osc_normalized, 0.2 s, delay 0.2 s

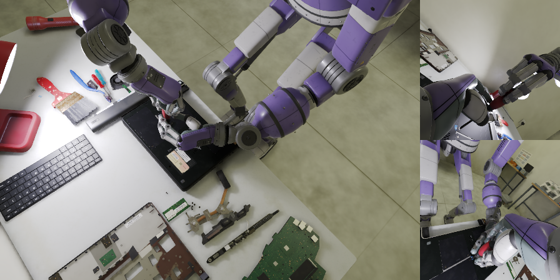R 435 -11 156, 3 2 -100, -62 78 -1, 13, tips 15 33 124, 23 61 125, 5 59 124, -10 43 55. L 438 -14 107, 21 -98 -2, -98 -21 -5, 10, tips 16 -30 125, 21 -54 126, 4 -55 125, -10 -35 99. Base. Camera 655 340 788, -35 -30 -89, -76 65 8

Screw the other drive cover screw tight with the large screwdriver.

[-0.011, 0.008, 0.000, 0.019, 0.023, -0.591, 1.00, 0.000, 0.000, 0.000, 0.000, 0.000, 0.000, 0.000, -0.002, -0.006, 0.000, 0.000, 0.000, 0.000, 0.000, 0.000, 0.000, 0.000, 0.000, 0.81, 0.000, 0.000, 0.000, 0.000, 0.000, 0.000, 0.000, 0.000, 0.000, 0.000, 0.000, 0.000, 0.000, 0.000, 0.000]
